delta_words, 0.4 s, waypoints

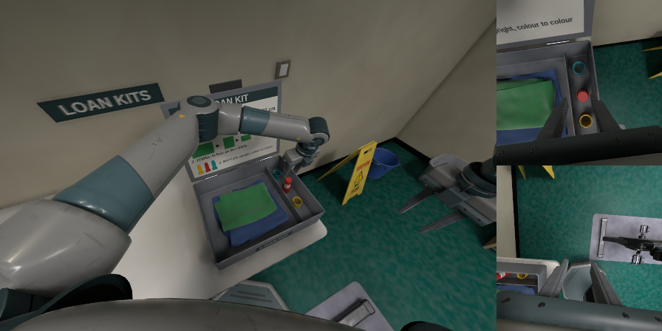R 469 453 194, 0 100 0, 34 0 -94, 50. L 181 565 452, -8 98 18, 91 0 42, 50. Base. Head 7 49. Camera 720, 0 75 66, 100 0 0

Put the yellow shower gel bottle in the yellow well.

R right 0 L left 38 up 6 near 11 ccw 1 open 3 B500500500 E500500
